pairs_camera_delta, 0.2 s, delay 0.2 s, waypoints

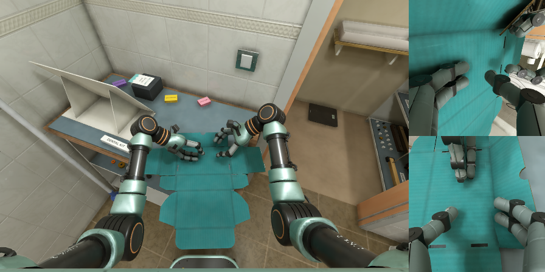R 57 44 726, -69 46 55, -3 -78 62, 49, tips 0 -34 146, 12 30 146, -12 32 146. L -26 73 724, 74 43 51, 67 -43 -60, 20, tips 0 19 146, 12 -18 147, -12 -18 147. Base. Head 0 52. Camera 657, 0 -62 -79

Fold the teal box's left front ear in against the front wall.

R: position x=-6 y=-2 z=+8 rotation rx=-0.3 ry=+0.2 rz=+0.2 grip=+1 thumb thumb_x=+0 thumb_y=+0 thumb_z=+0 index index_x=+0 index_y=+2 index_z=+1 middle middle_x=+0 middle_y=+0 middle_z=+0 | L: position x=-1 y=+11 z=+12 rotation rx=-0.7 ry=+0.7 rz=-0.6 grip=+22 thumb thumb_x=+0 thumb_y=+0 thumb_z=+0 index index_x=+0 index_y=-22 index_z=+2 middle middle_x=+0 middle_y=-21 middle_z=+3 | base forward=+0 left=+0 turn_left=+0.0
